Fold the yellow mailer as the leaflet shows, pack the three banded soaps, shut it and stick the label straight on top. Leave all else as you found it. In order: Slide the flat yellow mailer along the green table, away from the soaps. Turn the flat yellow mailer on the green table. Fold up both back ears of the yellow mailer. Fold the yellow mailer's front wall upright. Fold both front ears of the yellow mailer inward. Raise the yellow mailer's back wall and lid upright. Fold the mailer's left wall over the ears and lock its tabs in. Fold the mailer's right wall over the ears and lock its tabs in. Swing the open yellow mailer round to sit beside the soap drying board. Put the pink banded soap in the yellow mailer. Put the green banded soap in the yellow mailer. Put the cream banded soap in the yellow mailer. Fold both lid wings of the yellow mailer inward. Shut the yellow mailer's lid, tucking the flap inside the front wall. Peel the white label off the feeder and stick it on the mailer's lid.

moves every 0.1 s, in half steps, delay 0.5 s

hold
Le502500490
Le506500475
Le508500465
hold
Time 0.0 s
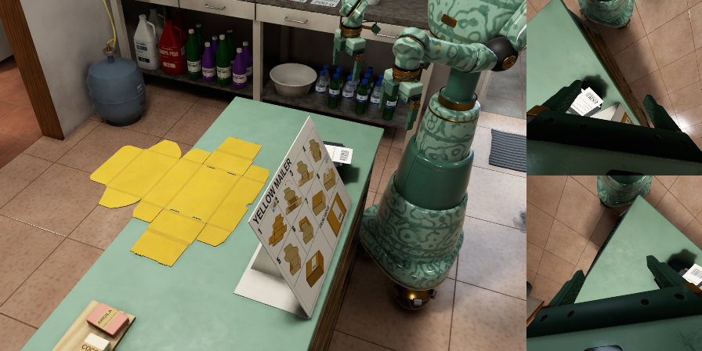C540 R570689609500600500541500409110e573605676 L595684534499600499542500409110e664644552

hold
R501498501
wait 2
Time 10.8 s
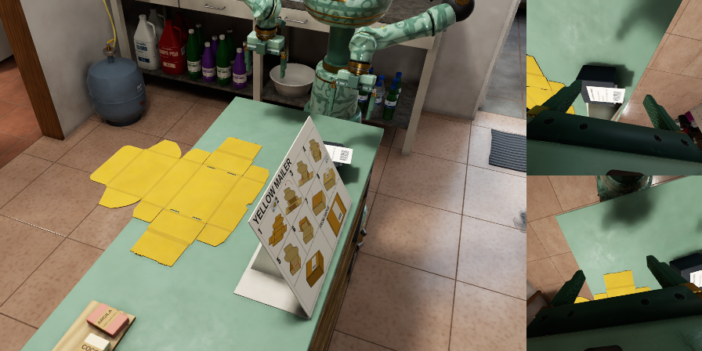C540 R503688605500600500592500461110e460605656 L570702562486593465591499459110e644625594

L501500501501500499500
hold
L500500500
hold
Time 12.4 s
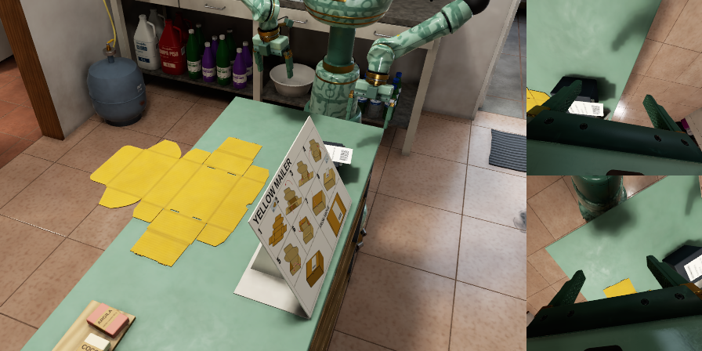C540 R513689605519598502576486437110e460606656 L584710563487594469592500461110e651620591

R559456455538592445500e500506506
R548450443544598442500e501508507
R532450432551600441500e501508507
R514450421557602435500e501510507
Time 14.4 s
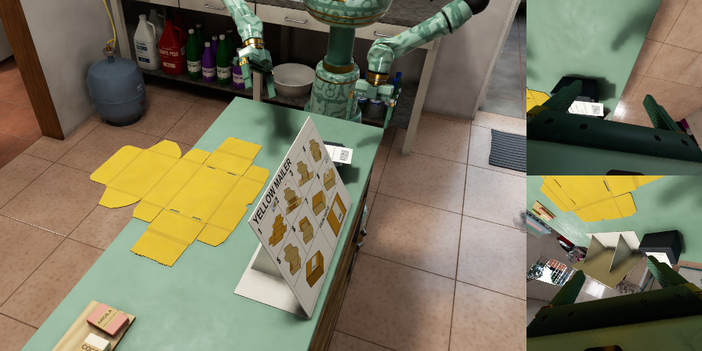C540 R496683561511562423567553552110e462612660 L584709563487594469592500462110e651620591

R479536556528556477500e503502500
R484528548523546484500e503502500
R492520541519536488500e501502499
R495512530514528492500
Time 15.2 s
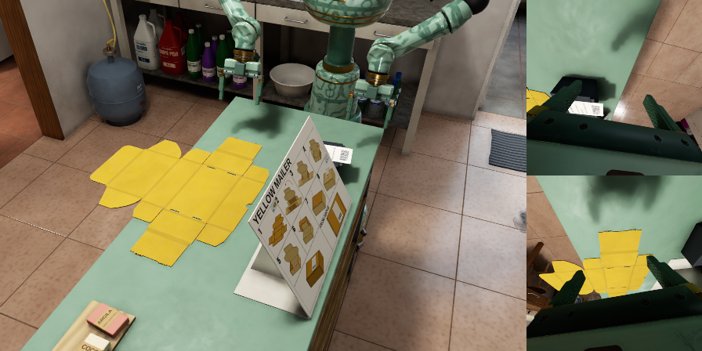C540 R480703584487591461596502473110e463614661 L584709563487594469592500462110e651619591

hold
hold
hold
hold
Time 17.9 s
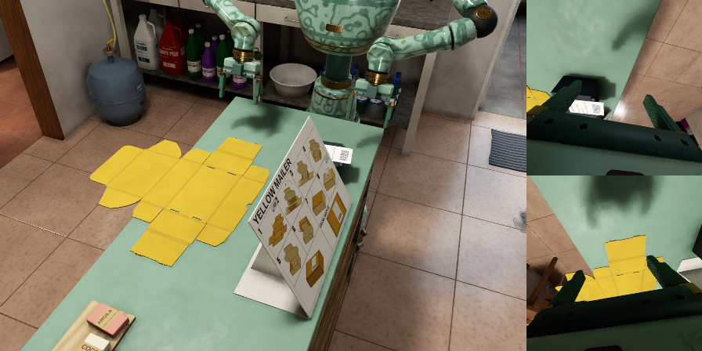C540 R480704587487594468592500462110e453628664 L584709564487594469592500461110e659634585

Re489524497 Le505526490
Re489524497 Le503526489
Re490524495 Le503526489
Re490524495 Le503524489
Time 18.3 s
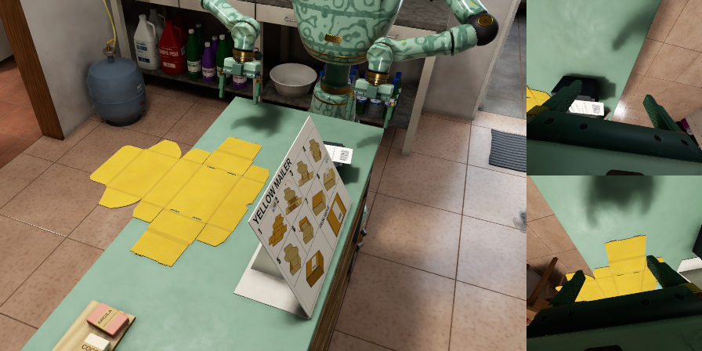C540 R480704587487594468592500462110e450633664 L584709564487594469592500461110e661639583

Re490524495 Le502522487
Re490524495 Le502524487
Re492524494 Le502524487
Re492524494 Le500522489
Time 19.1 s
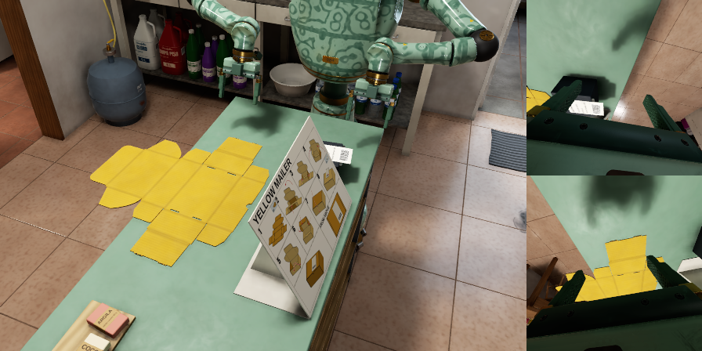C540 R480704588487594468592500462110e446643663 L584709564487594468592500461110e663650578

Re495518494 Le498516489
Re496514493 Le499512490
Re496512493 Le499512493
Re497512494 L500502503e499510493
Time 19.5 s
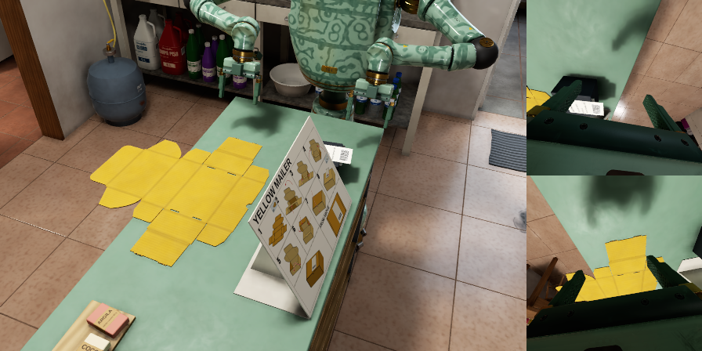C540 R480704588487594468592500462110e444648663 L584709564487594468592500461110e663655576

Le500508494
R501502501e499508496 Le499508496
Re499504496 L500500500
R500502500501500501500
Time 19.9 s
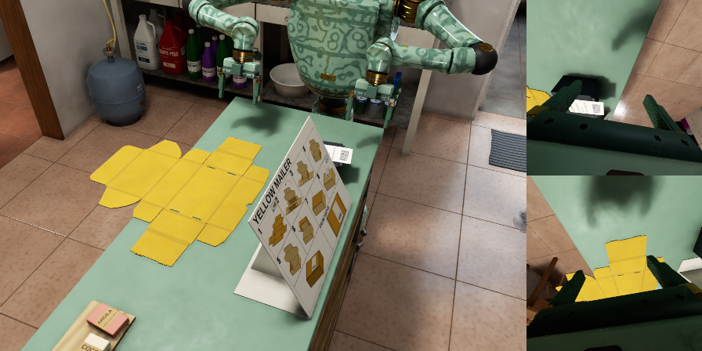C540 R480704588487594468592500462110e442652662 L584709563487594468592500461110e663658573

hold
hold
hold
R487514457496502501492 L462500500497500503475
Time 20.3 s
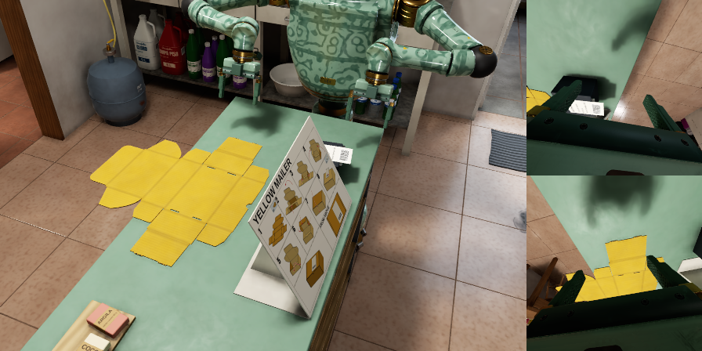C540 R480704588487594468592500462110e442654661 L584709564487594468592500461110e662660572

R474526414490504504484 L425500499493498504460
R466532394487504504500 L408502496491498503460
R466532391487502504491 L415500497493500504488
R469530394487502504500 L449498501
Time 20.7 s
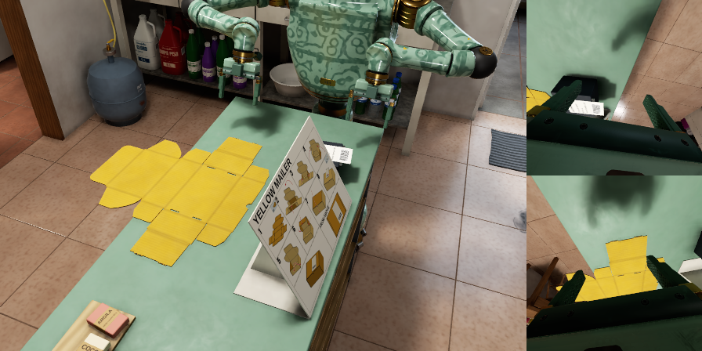C540 R480704588487594469592500462110e441654661 L584709563487594468592500461110e662660572

R469530394486502505493 L483498502497500503500
R468532396487502507500
R468536401487502507500
R467540410486502505500
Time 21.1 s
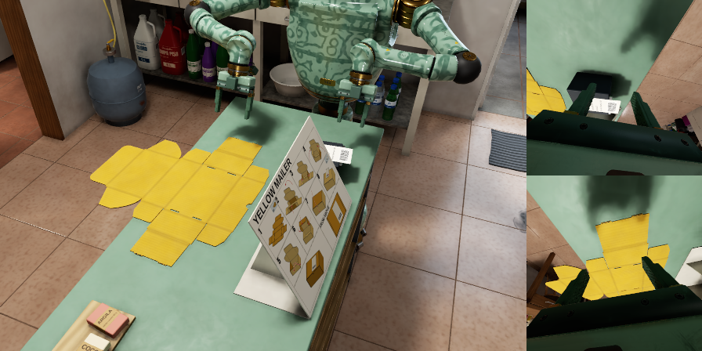C540 R474710570484592464592500460085e445658654 L569710563486592464593500462060e649662567

R470546421486502505500
R470550427487500507500
R469548433487500507500
R480530458
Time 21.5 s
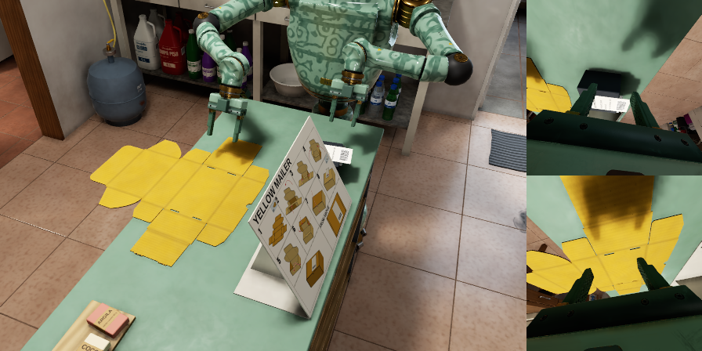C540 R467717548480588457591500458078e453664642 L565709563484591462593500462060e643662565

hold
hold
hold
hold
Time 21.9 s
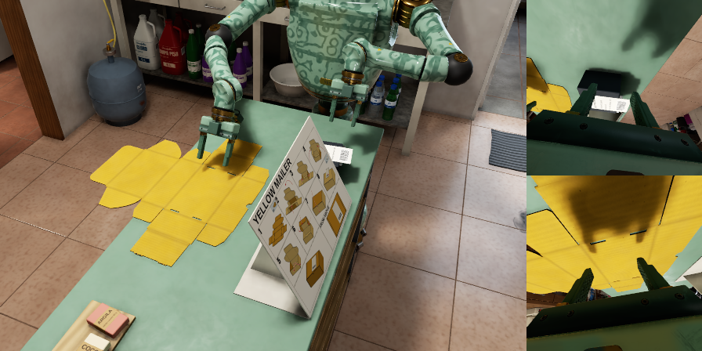C540 R461727532477584451591500458078e464670631 L564709563484591463593500462060e643663565

hold
R494516500
R489532500500498500500
R490536501
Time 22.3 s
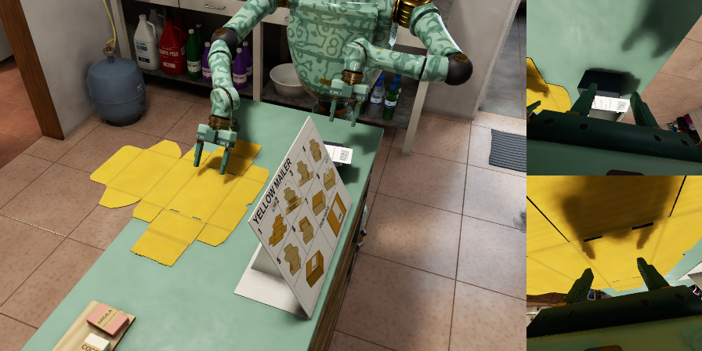C540 R459729528476582448590500457078e469671628 L564709563484591463593500462060e643663565

R494528500
R499514501
hold
L499500499
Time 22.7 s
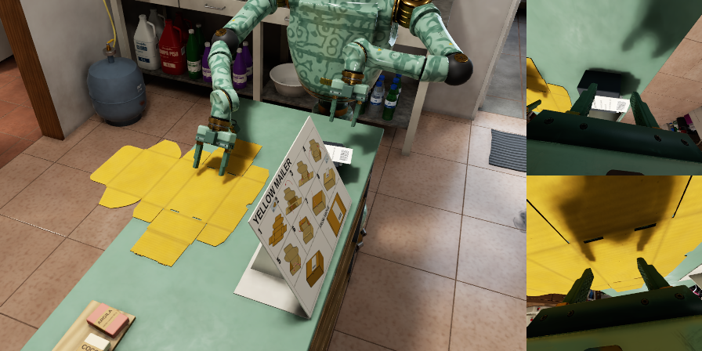C540 R458732528476582448591500457078e470672628 L565709563484591463593501462060e643663565

hold
hold
hold
R501508507501498499500
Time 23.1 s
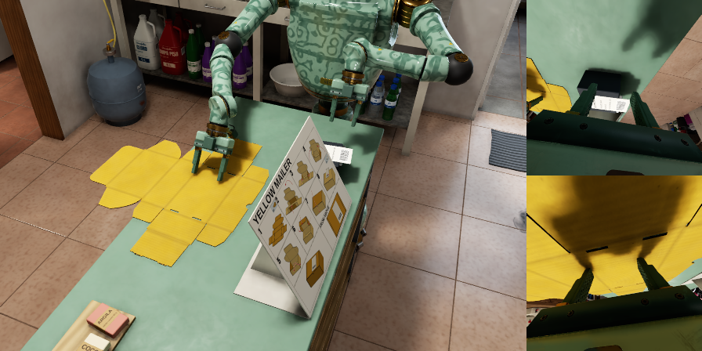C540 R457736528476582448591500458078e472674627 L565709563484591463593501462060e643663565

R509508536506494497500
R516510570510488496500e436502555
R519510590513484496500e427498566
R520510594514484495500
R523510591517484495500
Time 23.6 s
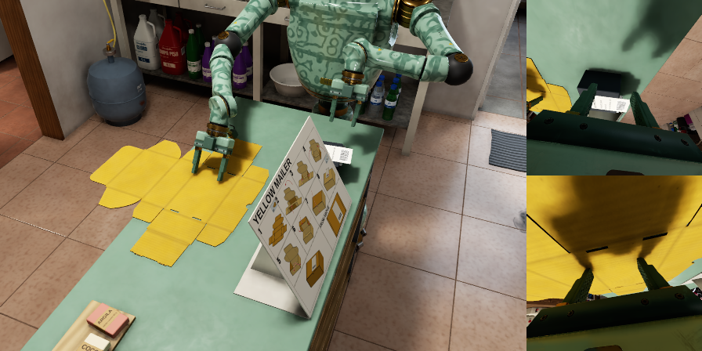C540 R457736528476582448591500458078e472674627 L565709563484591463593501462060e643663565

R521510590516484496500
R520510591516482496500
R520510594517482495500
R521512593517484495500
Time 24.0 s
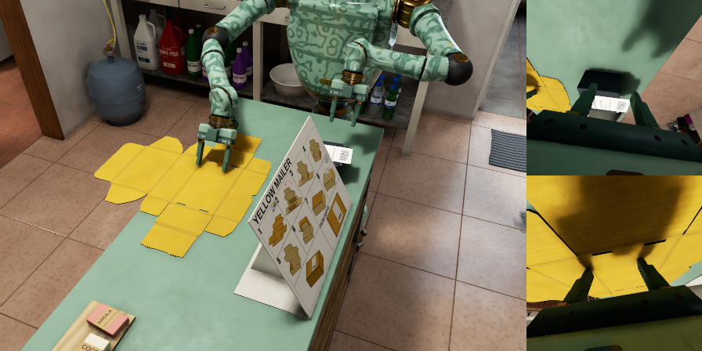C540 R460736541482585450594500466078e461674637 L564709563484591463593501462060e643663565

R521512593516484496500
R521512593517482498500
R520512594520480498500
R517512594518478499500e479480547
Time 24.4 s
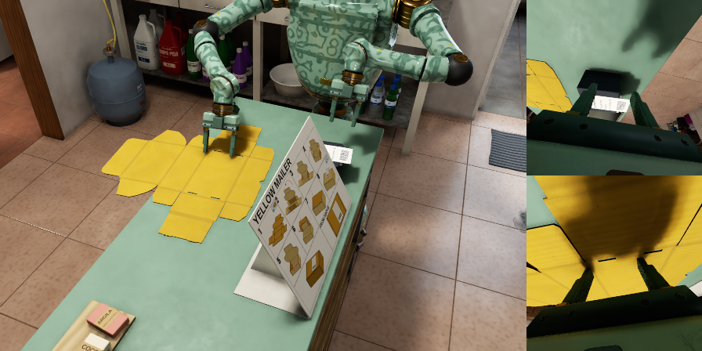C540 R464736559490589455597500478078e451673650 L565709563484591463593501462060e643663565

R517512594517478501500
R517512594517478501500
R518512595517478501500
R517512597517476501500
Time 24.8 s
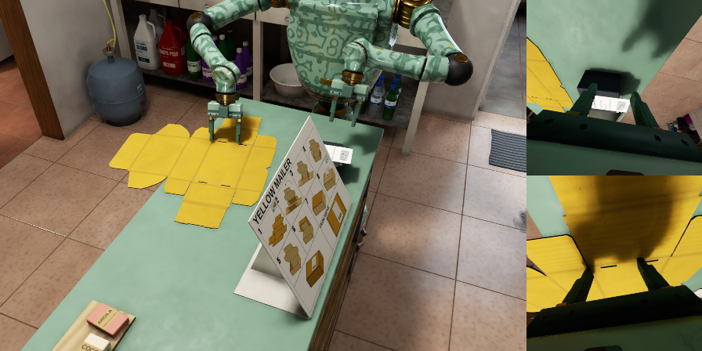C540 R469736577496593463599501490078e445671661 L565709563484591463593501462060e643663565

R516512590517478501500
R510510560
R505510528507496499500
R502510511504498499500
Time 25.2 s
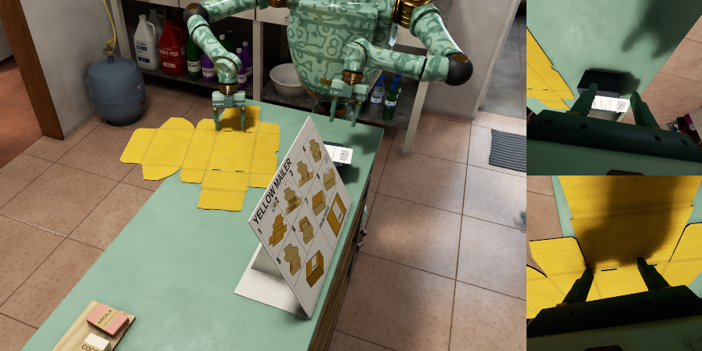C540 R472736595501596472600501505078e441667671 L565709563484591463593501462060e643663565

hold
hold
R499492479507504499504
R497480448511510500510
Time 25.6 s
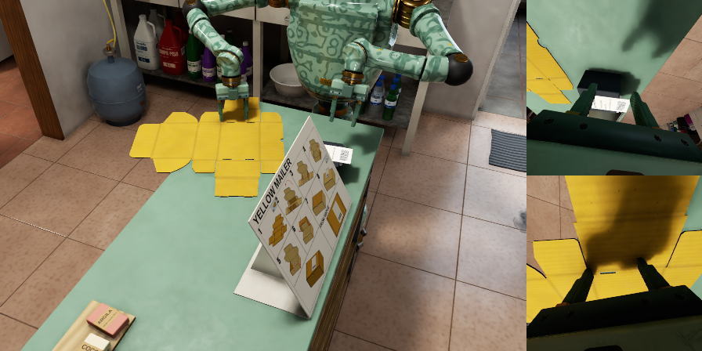C540 R475736608503598479599500517078e439664680 L565709563484591463593501462060e643663565

R498480414511514500500
R499492400513514502507
R498498392513516502500
R497504398513516502500
R499516432510512502500
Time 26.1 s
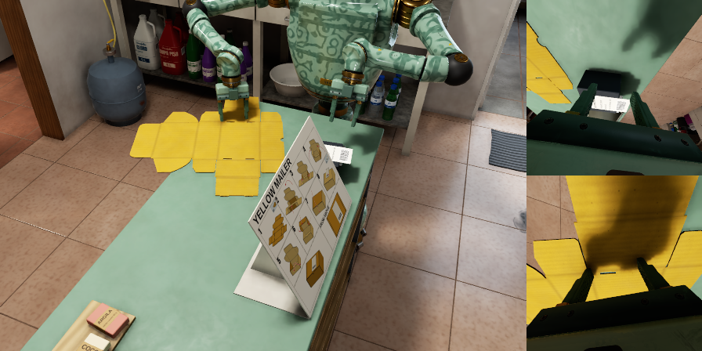C540 R475736608503598481599500516082e439664679 L565709563484591463593501462060e643663565

R500524467
R499520493
R501508504
R508508529499494499500
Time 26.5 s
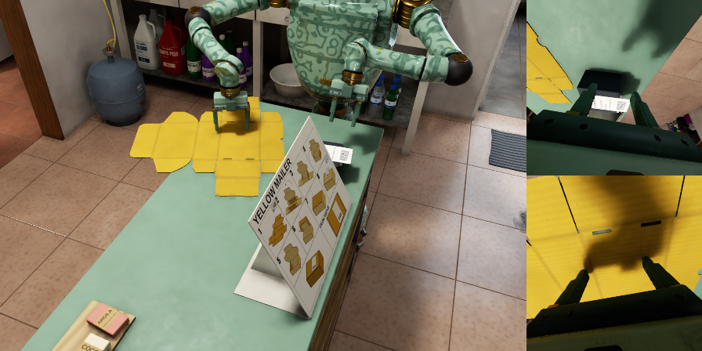C540 R474734587501600490600499505095e445666657 L564709563484591463593500462060e643663565

R515508557499486499500
R519508576501484499500
R520508580501484499500
R519508576501484499500
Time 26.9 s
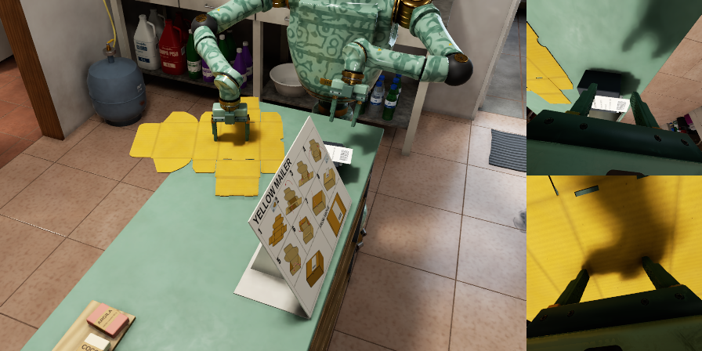C540 R474737578500600495600500500095e451668647 L565709563484591462593501462060e643663565

R520508577501482499500
R520508577501482499500
R522508578501482499500
R522508578501484499500
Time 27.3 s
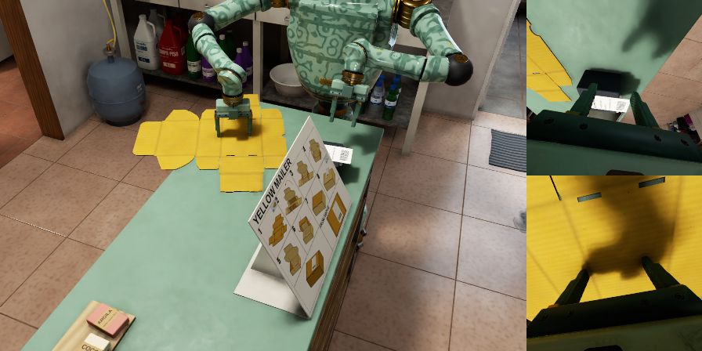C540 R476737586500600494600500507095e447667654 L565709563484591463593501462060e643663565

R522508578501484499500
R520506577501484499500
R519506573503484500500
R513508548503490500500
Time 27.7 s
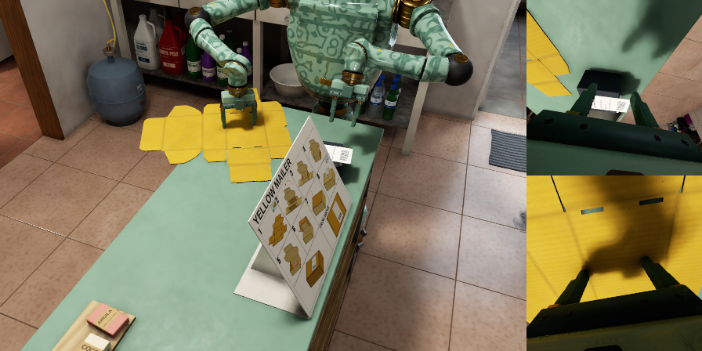C540 R481737600501600494598500519095e443667664 L565709563484591463593501462060e643663565

R505506523
R501506510501498499500
hold
hold
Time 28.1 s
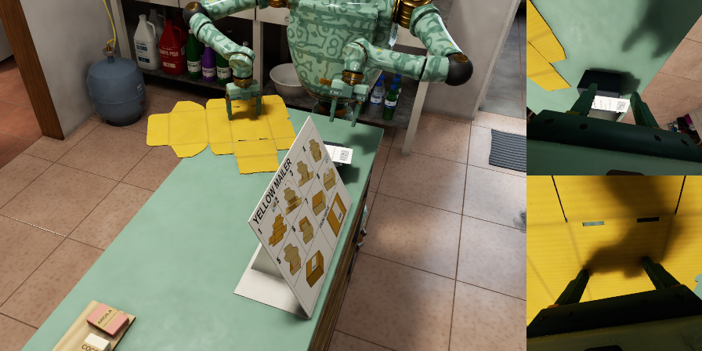C540 R485737615502600494595500530095e440666674 L565709563484591463593501462060e643663565

R499490487503504500494 L459498500499516501494
R497476467503510500480e501486469 L419498499499534501487
R493480440501518499500 L400498498497540503500
R492494425500522500489 L400498498497540503493
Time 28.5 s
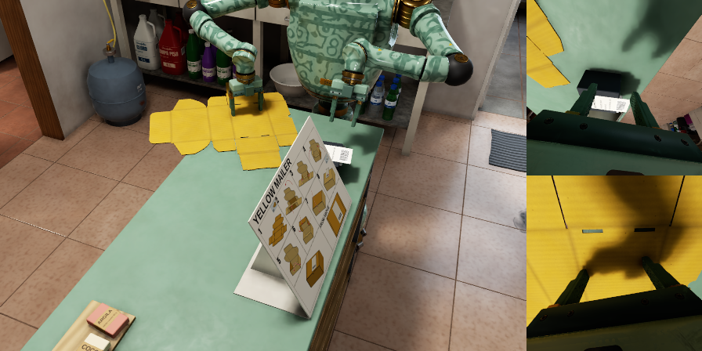C540 R486737621502600494594500535095e439666677 L565709563484591463593501462060e643663565

R492502425500522500500 L402498498497540503500
R493508435500520500500 L402496498496540504493
R497518462 L402496501497540506500
R500522486 L401496503497542506493
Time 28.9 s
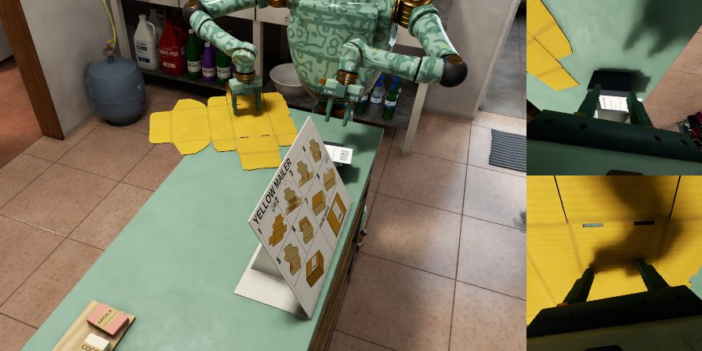C540 R486734618502600495595500532075e440664674 L556709563480591464588501452047e637664565

R500516500497500500500 L401498503497542506500
R500510506497498500500 L402498501496540504493
R505508526499488499500 L404506497497538503500
R511510550501476499500 L407516497498534504491
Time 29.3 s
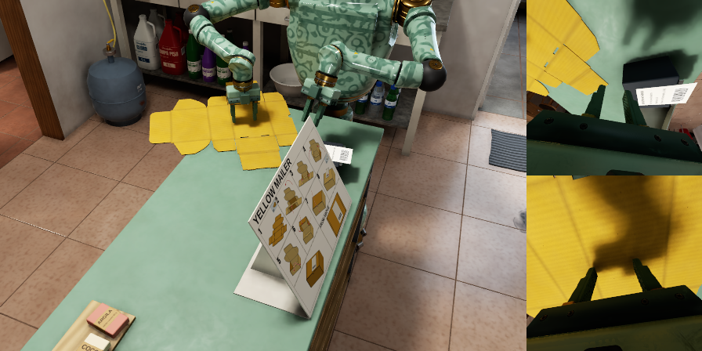C540 R484735602501600496599499517064e443665663 L536709562469590470570500429033e623668565

R515510566501470499500 L411536496497522506500
R515510566501472499500 L415558495496508507490
R510510546501482499500 L418574492497502506500
L425574491497500506500
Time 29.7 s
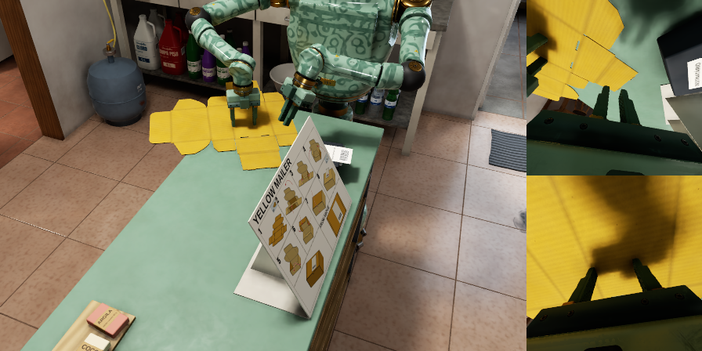C540 R484737600501600494599500515064e444667661 L515709563460589479547500412019e609670568

L453548494
L484516498
hold
L500500500
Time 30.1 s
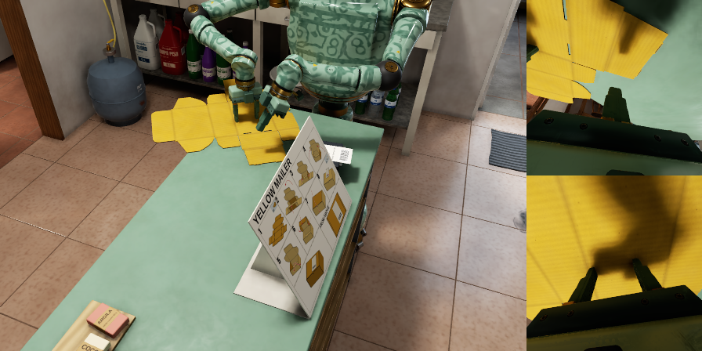C540 R487737610502600494595500533065e441666669 L496716561455588485531500405000e593673575

hold
hold
hold
hold
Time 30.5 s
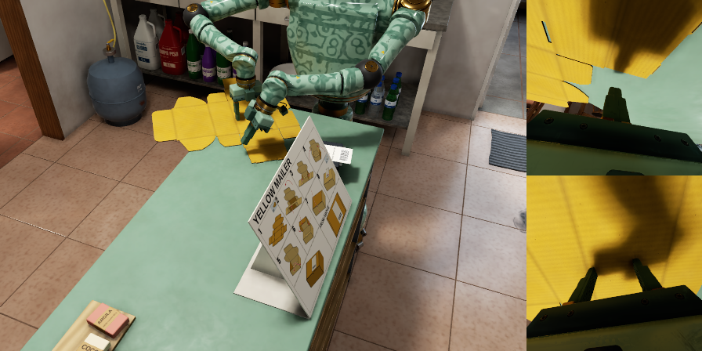C540 R487737612502600494594500535065e441666670 L486726560453587485531500405000e583676582

L491524503500508500500
L484546507500516500500
L489550505500514500500
L497538503
L503522503
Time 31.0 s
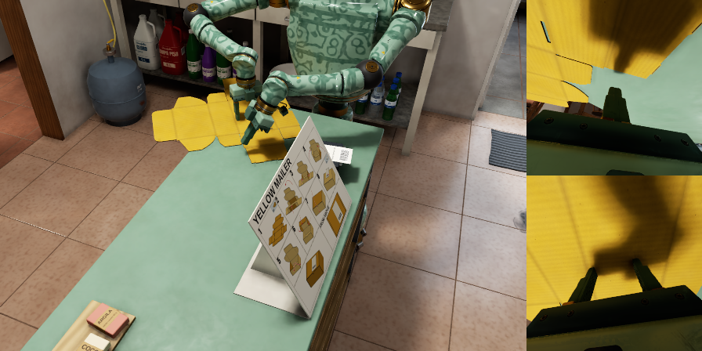C540 R487737612502600494594500535065e441666670 L486726560452586484531500405000e583676582

hold
R500500500500500500500 L500502500500500500510
L499500501500500500505
hold
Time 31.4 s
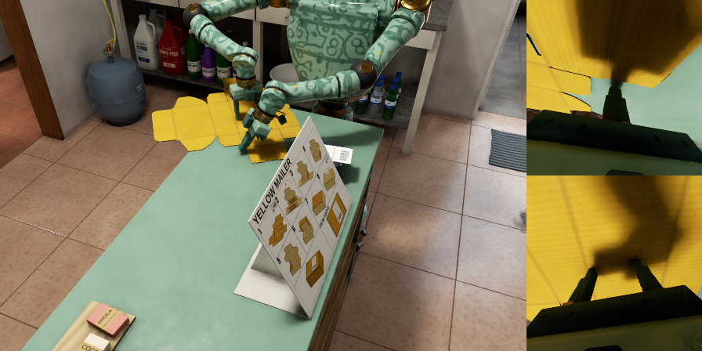C540 R487737612502600494594500535065e441666670 L484735560451587489523500403000e580678586

hold
hold
R500502503 L508500500500500500514
R501504501500498500500 L520500501
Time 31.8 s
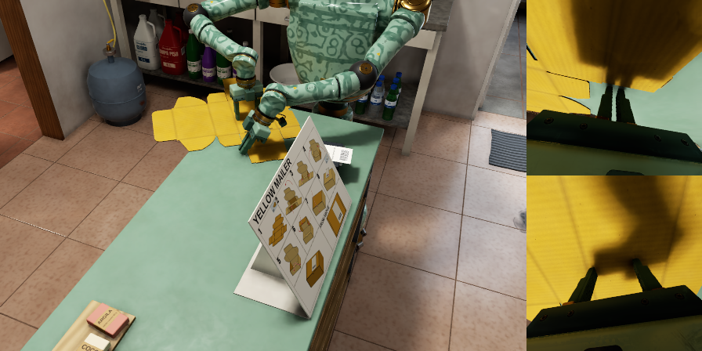C540 R487737612502600494594500535064e441666670 L484736561451587489523500403010e580679587

R504504502500490500500 L535500500500490500500
R507504502500480500500 L548500501500480500500
R507504502500474500500 L555502503500474497500
R506504500500472500500 L556502505502474496500
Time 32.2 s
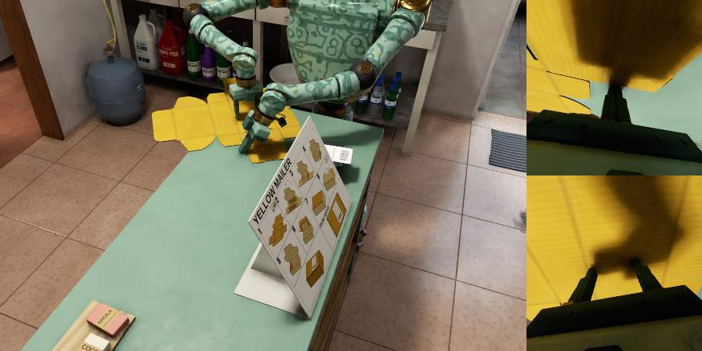C540 R487737612502600494594500535064e441666670 L484736561451587489523500403002e580679587

R506504500500472500500 L555502506503474494500
R506504500500472500500 L555504509504474493500
R507504502500474500500 L553506513504474493500
R507504502500474500500 L553504516504474493500
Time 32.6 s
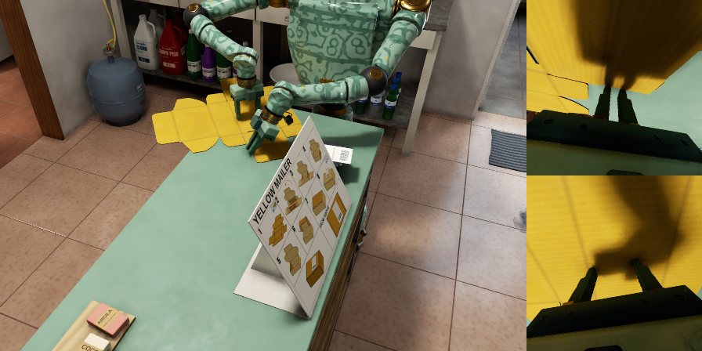C540 R488737612502600494590500544064e441666669 L492736561452586484532500405014e588682582

R507504502500472500500 L553506519504474493500
R507504502499472499500 L552506520504472493500e524504494
R507504504499474499500 L552506523504472493500
R507506504500474500500 L550506524506474495500
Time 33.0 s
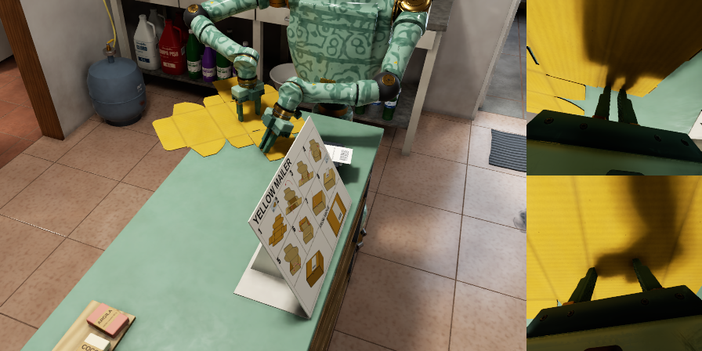C540 R489737612503600495579500561064e441667669 L503735562459588477550500413014e597685579

R507506502500472500500 L549504528506474495500
R508504500500472500500 L550504530507472493500
R513504499500472500500 L551506528507472493500
R520504492499472499500 L556504527506472495500
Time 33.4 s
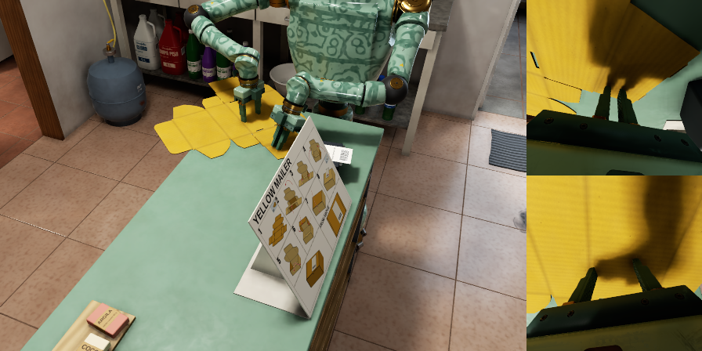C540 R490737613505600496566500575064e442667668 L514735566467590471566500425014e604687577

R529504487499472499500 L560504523506472495500
R536504483500474500500 L563504517507474496500
R543504476500476500500 L563504509507478496500
R552506470499482499500 L564504500506482495500
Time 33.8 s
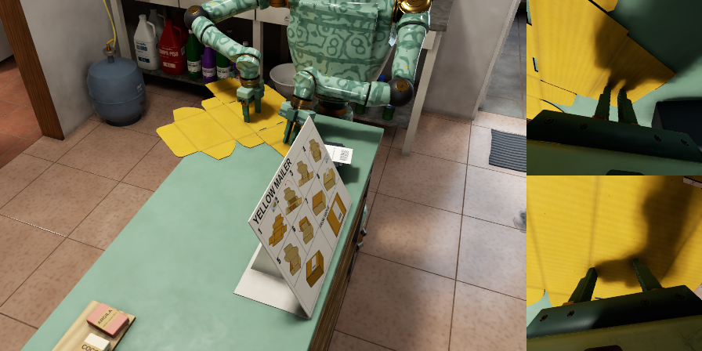C540 R492737613505600497551500586064e442668668 L524736572476592469579500439014e608689577

R558506468499488499500 L561504492504488496500
R557504471499492499500 L557504485506492497500
R557504473 L547504480507496496500
R499500499500500500500 L497500500500500500500
